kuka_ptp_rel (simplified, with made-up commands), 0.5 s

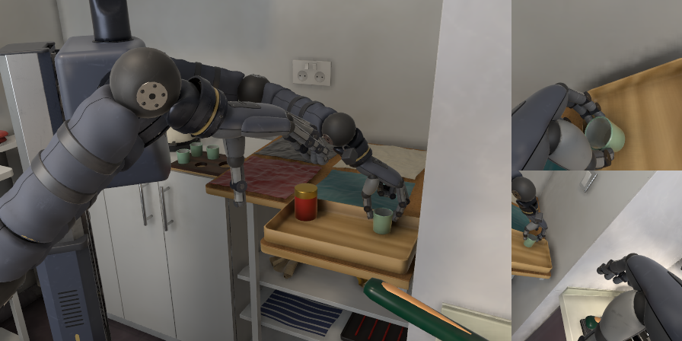R joints 122 139 -73 132 115 -80 -15, 238 -451 1173, 33 8 -94, 92 21 34, 96, tips 15 -12 123, 21 106 124, 4 106 125, -13 107 122, -28 104 102. L joints 75 -2 -90 71 44 -63 59, 587 -152 911, 0 0 -100, -92 39 0, 36, tips 15 -20 124, 24 -71 126, 7 -71 125, -10 -40 61, -21 -40 55. Torso joints 721. Base. Camera 59 -1021 1421, 24 90 -37, 96 -27 -3

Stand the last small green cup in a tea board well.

L: PTP_REL {A1 2.45, A2 0.37, A3 2.17, A4 1.87, A5 2.05, A6 -3.04, A7 -0.94}
L: GRIP(20.6)
L: SET_thumb({thumb_x 0.1, thumb_y -1.9, thumb_z -0.3})
L: SET_ring({ring_x 0.1, ring_y -0.9, ring_z -3.0})
L: SET_little({little_x -0.6, little_y -0.9, little_z -2.6})
